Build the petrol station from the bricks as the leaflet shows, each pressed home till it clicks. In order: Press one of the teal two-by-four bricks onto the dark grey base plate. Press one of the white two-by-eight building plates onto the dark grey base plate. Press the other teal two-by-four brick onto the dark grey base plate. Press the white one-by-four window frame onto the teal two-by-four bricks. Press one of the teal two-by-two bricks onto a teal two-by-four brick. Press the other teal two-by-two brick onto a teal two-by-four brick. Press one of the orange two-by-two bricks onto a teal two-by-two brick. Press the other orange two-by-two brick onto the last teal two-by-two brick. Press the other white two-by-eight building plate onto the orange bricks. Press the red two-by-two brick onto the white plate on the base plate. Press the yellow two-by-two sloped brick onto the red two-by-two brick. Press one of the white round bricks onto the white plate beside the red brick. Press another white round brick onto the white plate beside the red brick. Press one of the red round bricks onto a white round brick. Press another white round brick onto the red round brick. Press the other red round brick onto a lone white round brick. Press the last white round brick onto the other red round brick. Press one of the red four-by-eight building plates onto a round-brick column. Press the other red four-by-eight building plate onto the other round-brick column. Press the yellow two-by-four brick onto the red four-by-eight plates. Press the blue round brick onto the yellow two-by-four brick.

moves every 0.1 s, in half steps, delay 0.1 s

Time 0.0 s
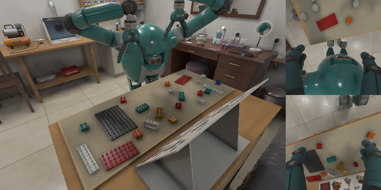C533 R486566440501600500594499535126t500425646i512574647m488574647e413525453 L551550483501600500406501466126t500575645i512426647m488426647e619514503

hold
B500499500
B501497501
B502494503
B502490504
B503486505
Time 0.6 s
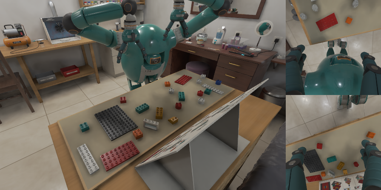C533 R485566439501600500594499535126t500425646i512574647m488574647e413525451 L550550483501600500406500465126t500575645i512426647m488426647e618514503

B504483507
B505481508
B505478509
B506476510
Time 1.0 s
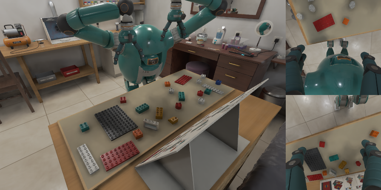C533 R481566435501600500593499537126t500425646i512574647m488574647e409525446 L545550480501600500407501464126t500575645i512426647m488426647e613514501

B506473511
B507470512
B508468512
B508467513
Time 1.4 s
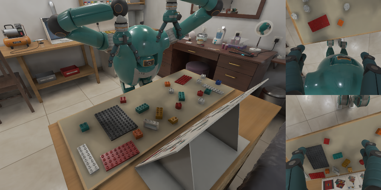C533 R475566428501600500592499540126t500425646i512574647m488574647e402525436 L538550474501600500408500461126t500575645i512426647m488426647e605514498

B508465514
B509464515
B510462516
B510461516
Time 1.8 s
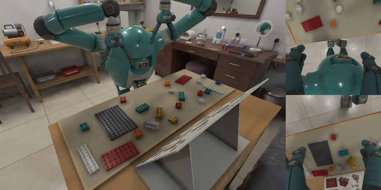C533 R468566418501600500590499544126t500425646i512574647m488574647e394525423 L528550467501600500410500457126t500575645i512426647m488426647e594514493

B509460516
B509460516
B510460516
B510461515
